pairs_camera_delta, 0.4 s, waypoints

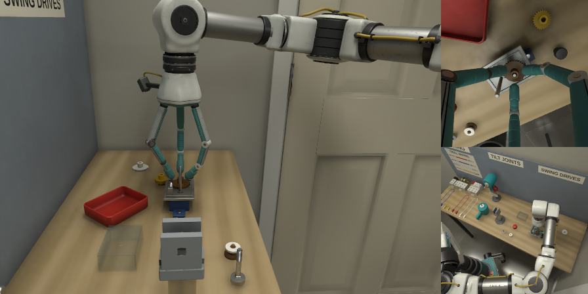R -83 50 680, -4 93 36, 82 -18 55, 24, tips 0 -18 199, 16 10 199, -16 9 200. Base. Camera 361, 3 -93 -36

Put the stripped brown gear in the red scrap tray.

position x=+1 y=+11 z=+4 rotation rx=-0.2 ry=+0.0 rz=-0.1 grip=-1 thumb thumb_x=+0 thumb_y=+0 thumb_z=+0 index index_x=+0 index_y=+0 index_z=+0 middle middle_x=+0 middle_y=+1 middle_z=+0 | base forward=+0 left=+0 turn_left=+0.0
